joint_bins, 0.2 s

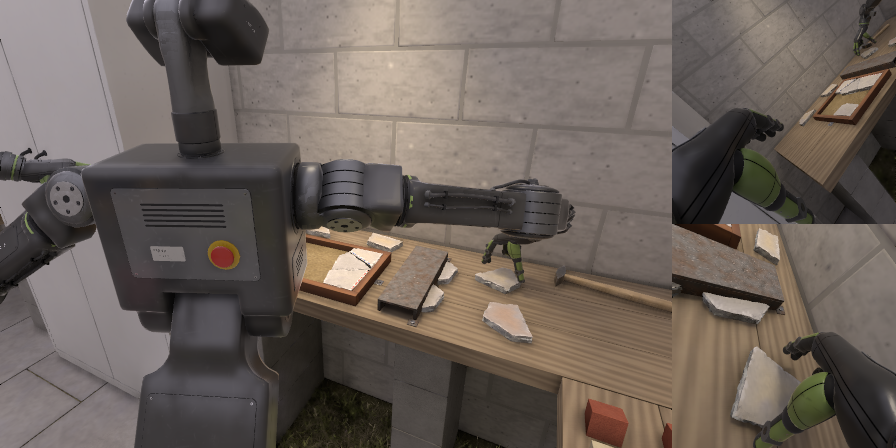R joints 43 80 -63 54 133 -57 -77, 408 -618 49, -1 -1 -100, 86 51 -1, 96, tips 15 -13 123, 24 106 124, 7 106 126, -10 40 66, -22 39 59. L joints -12 53 60 103 118 -101 -47, 299 438 284, 28 -38 -88, -51 72 -47, 96, tips 15 12 123, 21 -106 124, 4 -106 125, -13 -107 122, -28 -104 102. Torso joints 429. Base. Camera -554 -262 603, 91 9 -41, 9 -100 -2

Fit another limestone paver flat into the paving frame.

123 123 128 122 132 131 122 255 128 128 128 128 128 128 128 128 128 128 128 128 128 128 128 128 128 128 128 128 128 128 255 128 128 128 128 128 128 128 128 128 128 128 128 128 128 128 128 128 128 128
